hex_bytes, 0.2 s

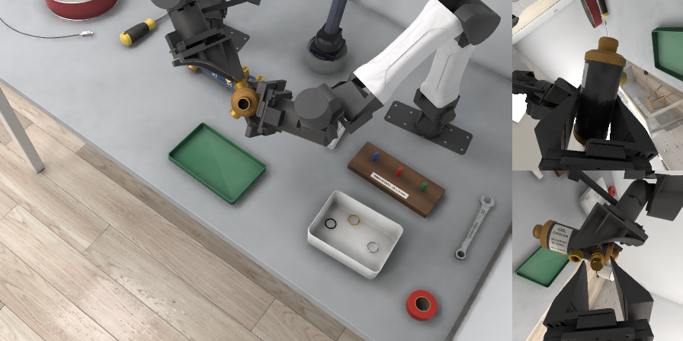R -19 795 696, 40 64 -66, 31 -77 -56, 42. L 5 856 693, -85 15 50, -23 75 -62, 52. Camera 1836, 2 85 52, 100 -2 0

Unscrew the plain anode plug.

80280F7E77EA7EED4771D8008008008008008006F5
